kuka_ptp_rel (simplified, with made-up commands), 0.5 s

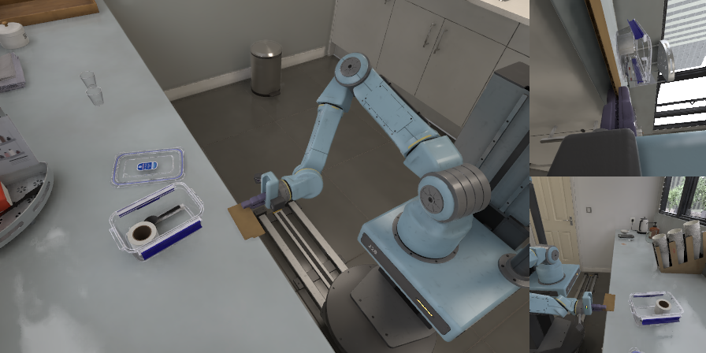R joints 99 75 50 134 -41 -61 -112, 441 -284 1, 100 -2 0, 0 0 100, 2. Torso joints 521. Camera 682 217 714, -35 -59 -73, -87 49 2

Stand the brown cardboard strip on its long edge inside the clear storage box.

PTP_REL {A1 -0.86, A2 -7.53, A3 1.43, A4 2.09, A5 6.02, A6 3.74, A7 0.36}
GRIP(0.3)
